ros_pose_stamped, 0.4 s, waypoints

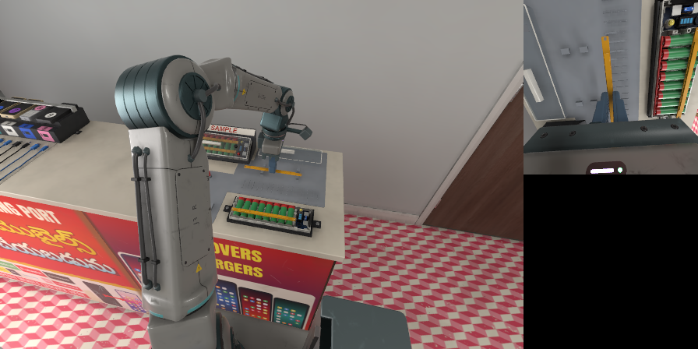R 38 -516 71, 1 0 -100, 0 100 0, 7. Base. Head -77 42. Camera -58 69 583, 16 -72 -68, -98 -22 0
pose: {position: {x: 0.0379, y: -0.5156, z: 0.0708}, orientation: {x: 0.001, y: 1.000, z: 0.000, w: 0.007}}
gripper: {position: 0.0068}
base: {forward: 0.0000, left: 0.0000, turn_left: 0.000}
head: {pan: -1.351, tilt: 0.742}

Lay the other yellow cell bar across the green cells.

pose: {position: {x: 0.0366, y: -0.4277, z: 0.0691}, orientation: {x: 0.005, y: 1.000, z: 0.004, w: 0.006}}
gripper: {position: 0.0000}
head: {pan: -1.341, tilt: 0.742}
